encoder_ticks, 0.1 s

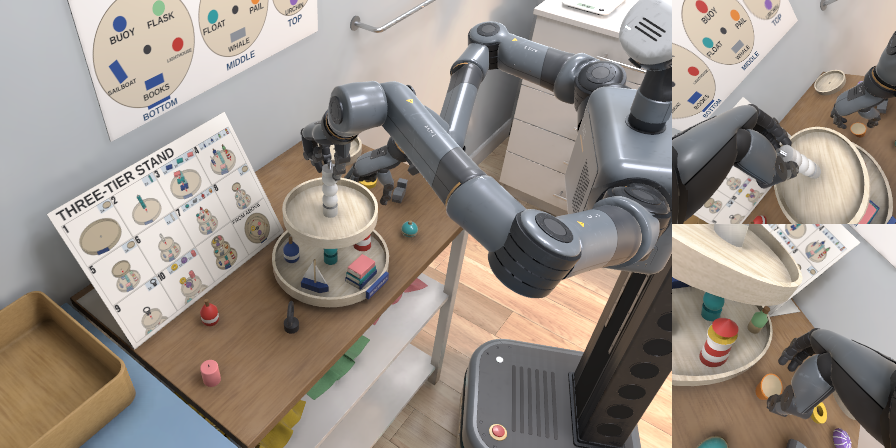R joints 76 56 -81 125 45 -78 92, 545 -40 71, 0 0 -100, 100 0 0, 49, tips 17 14 124, 26 79 125, 6 80 124, -13 40 67. L joints 100 76 -77 107 107 -59 10, 599 123 268, 0 0 -100, -71 71 0, 22, tips 19 -27 124, 25 -66 124, 6 -64 124, -13 -40 61. Torso joints 542. Base. Camera 393 1017 970, 16 -72 -68, -98 -21 0
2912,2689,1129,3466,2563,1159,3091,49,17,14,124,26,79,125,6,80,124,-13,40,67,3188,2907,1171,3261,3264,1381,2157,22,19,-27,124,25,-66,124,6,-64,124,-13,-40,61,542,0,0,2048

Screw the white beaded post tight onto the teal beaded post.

2912,2691,1130,3467,2563,1160,3091,49,17,14,124,26,79,124,6,80,124,-13,40,67,3168,2890,1201,3221,3328,1360,2031,7,18,-45,119,24,-59,123,6,-56,121,-13,-40,59,542,0,0,2048
